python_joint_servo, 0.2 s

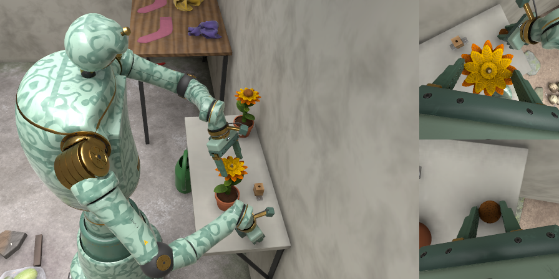R joints 39 33 -49 83 60 -72 -147, 553 -211 18, 41 17 -90, 39 -92 0, 39. L joints 66 7 -66 101 84 -114 -104, 466 -67 233, 33 -28 -90, -64 -77 1, 87. Torso joints 379. Base. Camera 277 -825 1131, 10 70 -71, 99 -10 5
right.servo_j([0.681, 0.573, -0.857, 1.455, 1.046, -1.257, -2.560])
right.gripper.move(0.039)
left.servo_j([1.159, 0.129, -1.143, 1.764, 1.467, -1.984, -1.815])
left.gripper.move(0.087)
torso.move(0.379)
base.move(0.000, 0.000, 0.000)

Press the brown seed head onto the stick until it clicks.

right.servo_j([0.702, 0.601, -0.850, 1.525, 1.089, -1.330, -2.508])
right.gripper.move(0.029)
left.servo_j([1.160, 0.128, -1.143, 1.763, 1.467, -1.983, -1.816])
left.gripper.move(0.100)
